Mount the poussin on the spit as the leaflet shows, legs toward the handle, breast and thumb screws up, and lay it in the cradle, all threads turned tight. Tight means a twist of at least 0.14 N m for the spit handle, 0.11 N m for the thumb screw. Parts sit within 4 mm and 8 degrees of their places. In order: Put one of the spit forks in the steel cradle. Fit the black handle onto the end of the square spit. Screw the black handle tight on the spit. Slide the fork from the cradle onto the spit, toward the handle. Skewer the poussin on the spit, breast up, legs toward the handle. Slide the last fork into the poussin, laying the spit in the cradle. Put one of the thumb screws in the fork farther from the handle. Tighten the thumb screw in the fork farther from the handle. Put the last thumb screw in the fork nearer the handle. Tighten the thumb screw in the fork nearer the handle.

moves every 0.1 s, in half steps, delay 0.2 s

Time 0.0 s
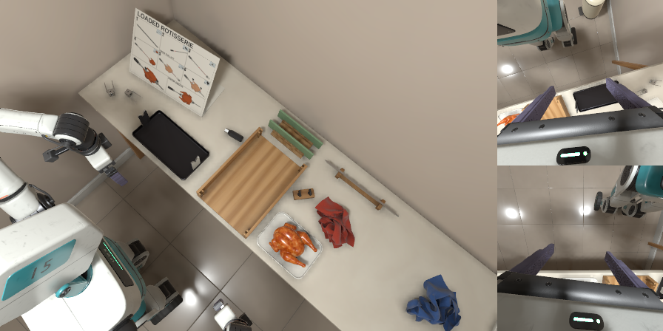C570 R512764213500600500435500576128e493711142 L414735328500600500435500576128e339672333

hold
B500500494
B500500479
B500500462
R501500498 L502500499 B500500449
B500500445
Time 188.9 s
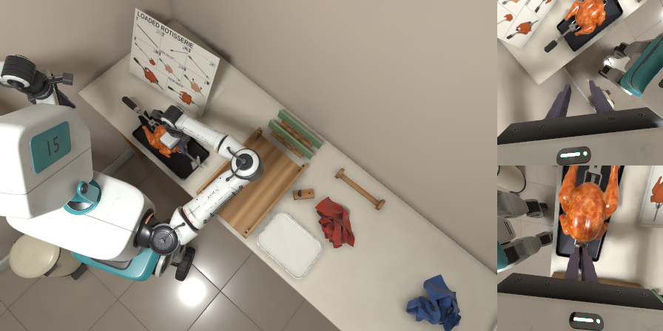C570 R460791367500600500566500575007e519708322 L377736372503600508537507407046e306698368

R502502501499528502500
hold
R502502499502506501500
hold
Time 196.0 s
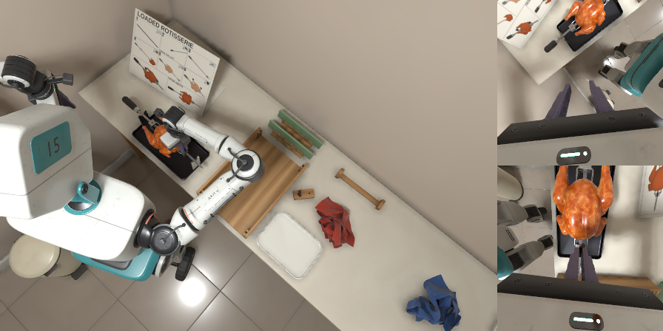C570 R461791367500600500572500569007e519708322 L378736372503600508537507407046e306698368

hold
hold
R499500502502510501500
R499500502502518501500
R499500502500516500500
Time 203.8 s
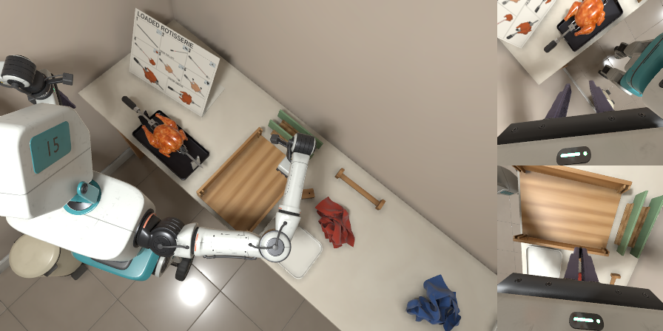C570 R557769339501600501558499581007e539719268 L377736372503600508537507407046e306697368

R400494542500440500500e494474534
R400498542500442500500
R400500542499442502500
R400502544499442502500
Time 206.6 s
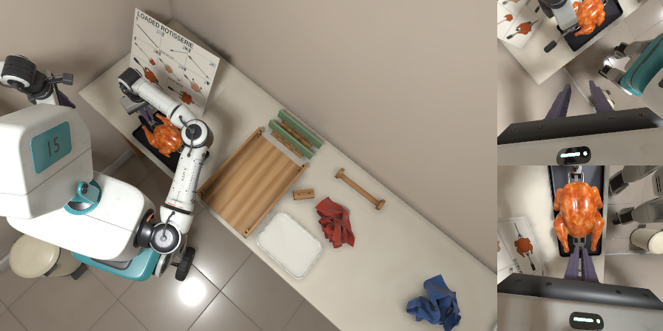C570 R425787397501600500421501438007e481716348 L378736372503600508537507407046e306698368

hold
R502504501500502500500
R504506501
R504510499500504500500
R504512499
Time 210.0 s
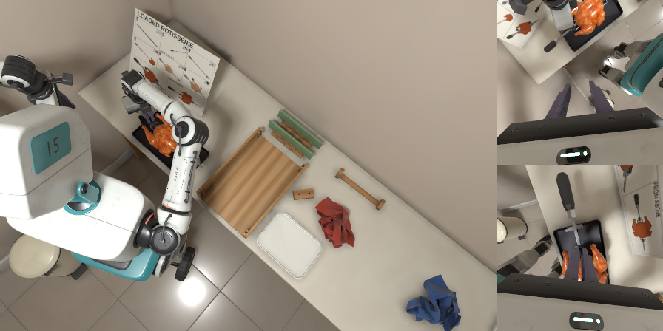C570 R425791398499600500589501545007e477706346 L377736372503600508537507407046e306698368

hold
R501504502500500500500
hold
hold
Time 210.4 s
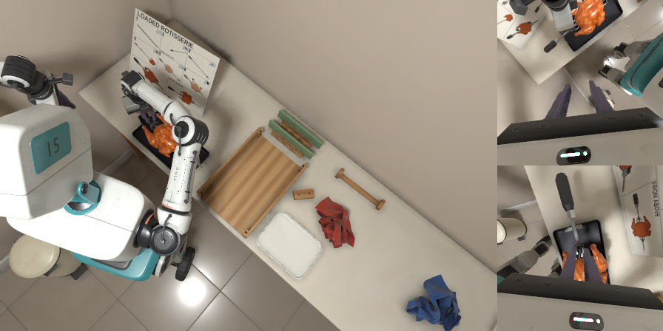C570 R425791398500600501589500545028e477706346 L377736372503600508537507407046e306698368

hold
R498500499500496500500
R500500500500474500500
R500500500500446500500
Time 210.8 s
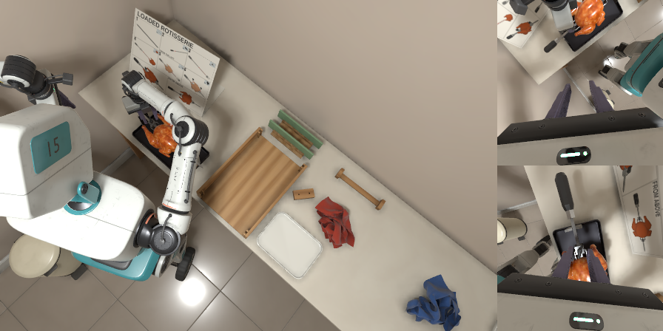C570 R425792398500600500589500545035e477706346 L377736372503600508537507407046e306698368

R500500500500416500500
R500500500502394501500
R502500501502386501500
R501500498500384500500
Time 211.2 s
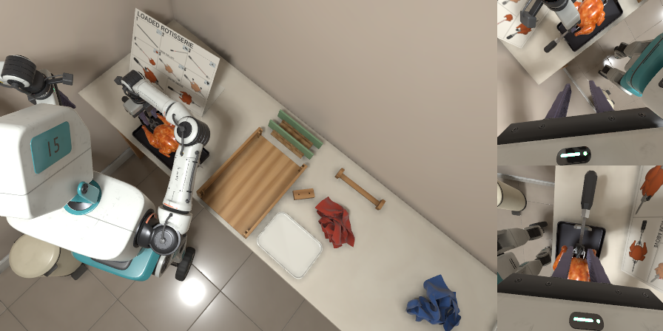C570 R425791398500600500557500582035e478708347 L377736372503600508537507407046e306698368

R501500498501384498500e503512503
R500500500501384498500
R500500500500384500500
R500500500500384500500
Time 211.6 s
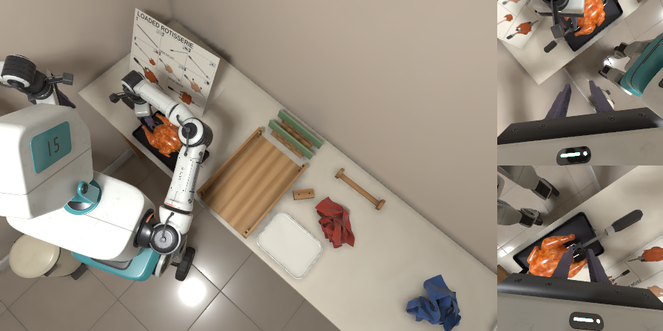C570 R425791398500600501473499596035e480712347 L378736372503600508537507407046e306698368

R502500499500384500500
R501500498500384500500e502506501
R500500500500386500500
R500500500502388499500
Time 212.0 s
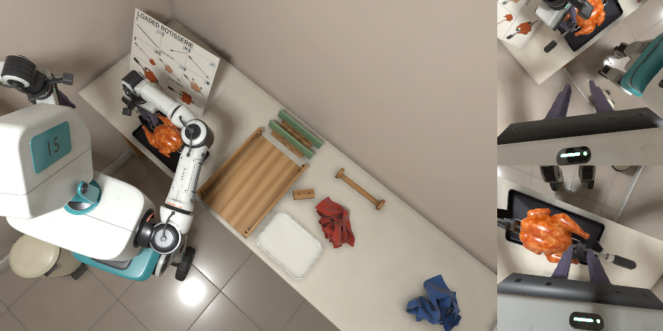C570 R425791398499600500408499540035e481715348 L377736372503600508537507407046e306698368

R500500500501406498500
R500500500500430500465
R498500499500462500500
R500500500500488500500
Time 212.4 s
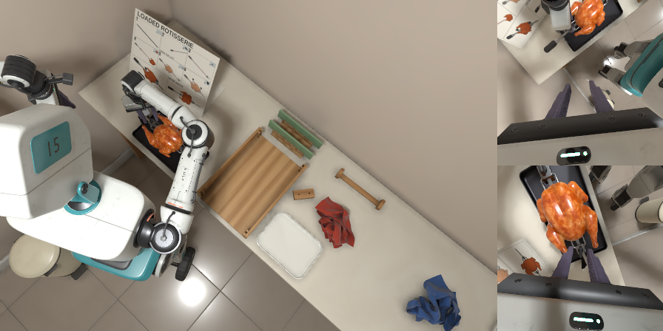C570 R425791398500600500406500465035e481717348 L378736372503600508537507407046e306698368

R500500500
hold
hold
R500500500500504500500
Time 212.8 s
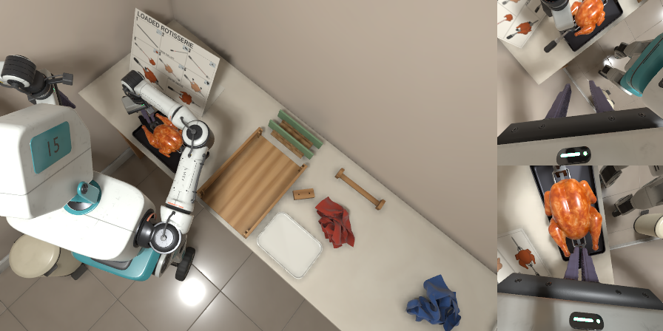C570 R425791398500600500411500455007e481718348 L377736372503600508537507407046e306698368

R500500500500528500500
R500500500500556500500
R500500500500584500500
R501500498500604500500e499486498
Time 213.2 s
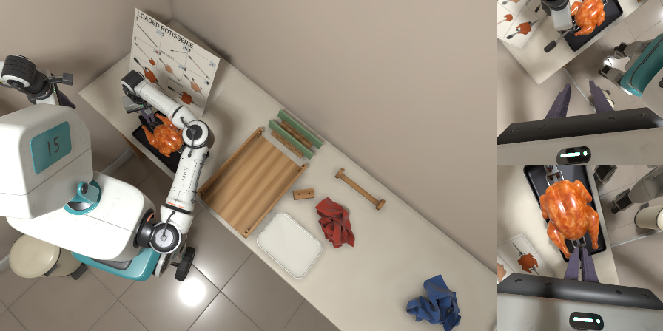C570 R425791398500600500405500469007e481718348 L377736372503600508537507407046e306698368

R501502498500614500500
R501502498499616502500
R500500500498616501500
R500502500498616501500e494484498
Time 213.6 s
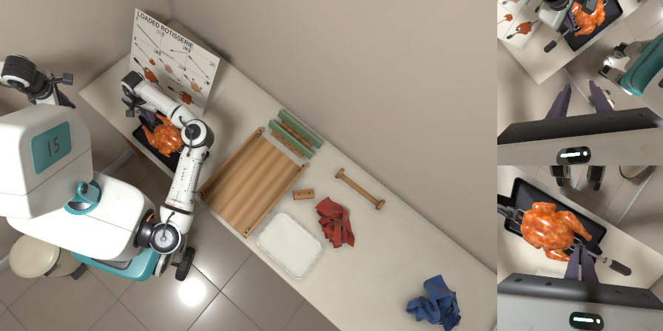C570 R426791398500600501411500546007e481715348 L377736372503600508537507407046e306698368

R500502500500616500500
R500500500500616500500
R500502500500616500500
R502502501500616500500
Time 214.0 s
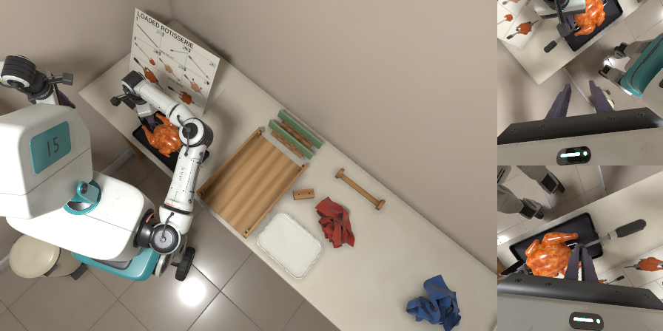C570 R426791398500600500479500598007e480712347 L377736372503600508537507407046e306697368

R502500501500616500500e493480496
R502500501500612500500
R502502501501594498500
R502500501501570498500
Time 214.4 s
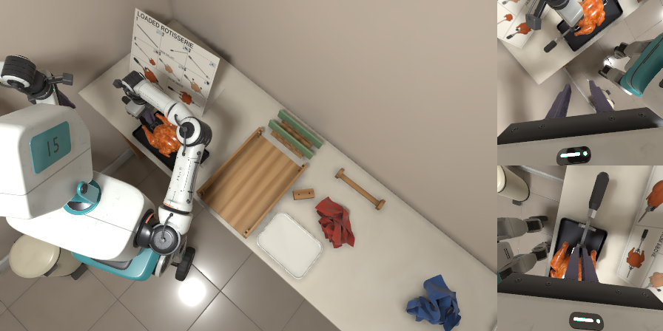C570 R426791397499600500562501578007e479709347 L377736372503600508537507407046e306697368

R504500501501538498500
hold
R501500502500502500500
hold
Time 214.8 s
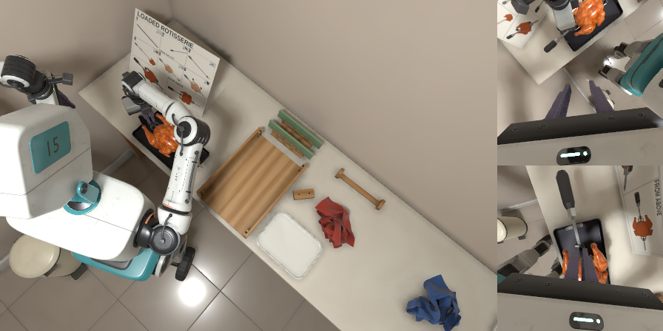C570 R426791397499600500589500545007e478706346 L377736372503600508537507407046e306697368

hold
R502500501502498499528
hold
hold
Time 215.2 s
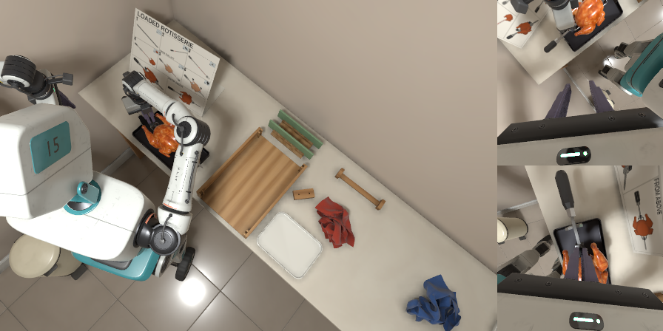C570 R426791397499600500590501544007e478706346 L377736372503600508537507407046e306697368

hold
hold
hold
R500500500500496500500
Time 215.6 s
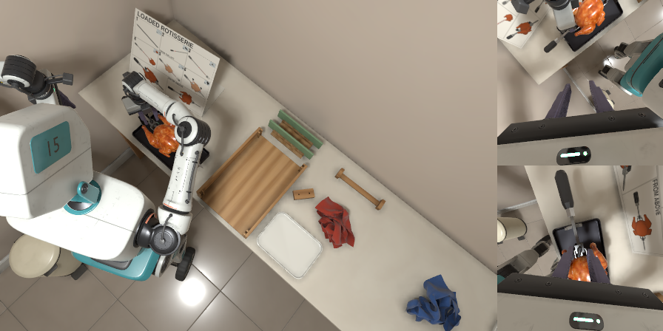C570 R426791398500600501589500545035e478706346 L378736372503600508537507407046e306697368

R500500500500474500500
R500502500500446500500
R500500500500416500500
R500500500500394500500e505514504
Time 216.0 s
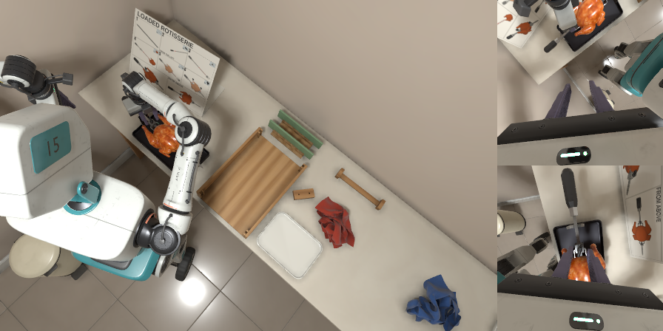C570 R426791397500600501582500557035e479706346 L377736372503600508537507407046e306697368

R498500499500386500500
R500500500500384500500
R500500500500384500500
R500500500500384500500
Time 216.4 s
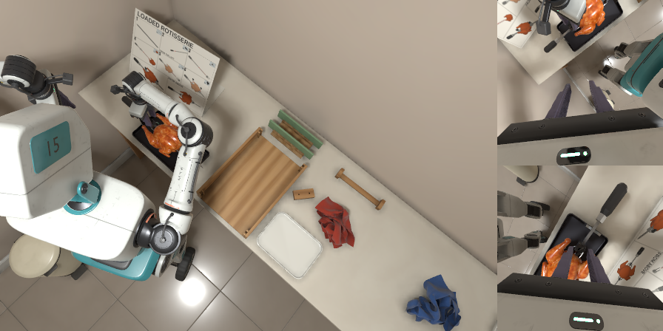C570 R426791397499600500516500599035e480710347 L377736372503600508537507407046e306697368

R500500500502384501500e506512502
R500500500502384501500
R500500500501384498500
R500500500501384498500
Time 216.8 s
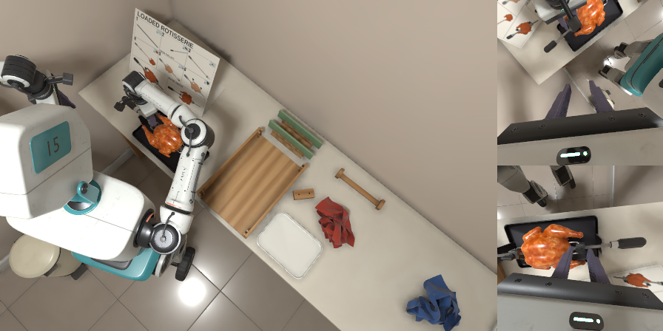C570 R426791398499600500434499575035e481714347 L377736372503600508537507407046e306697368

R498500499500384500500
R500500500500388500500e502508501
R500500500500408500500
R500500500500430500465
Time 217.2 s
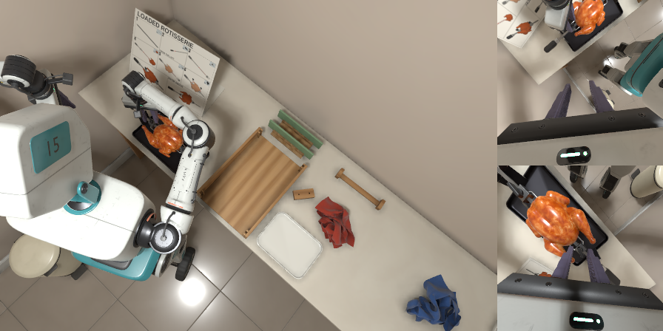C570 R426791397500600500400500497035e482717348 L377736372503600508537507407046e306697368

R500500500500462500500
R502500501501488498500
R500500500
hold
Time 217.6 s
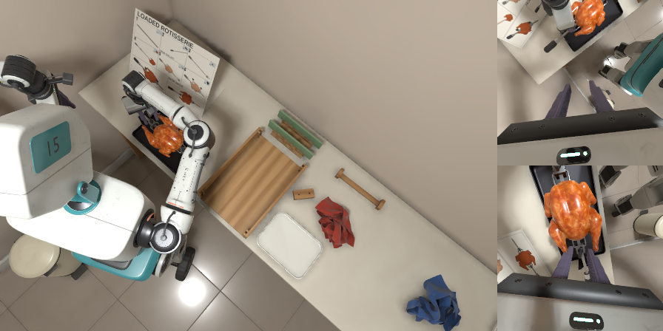C570 R426791398500600500411500455035e482718348 L377736372503600508537507407046e306697368

hold
hold
hold
R500500500500504500500
R500500500499528502500
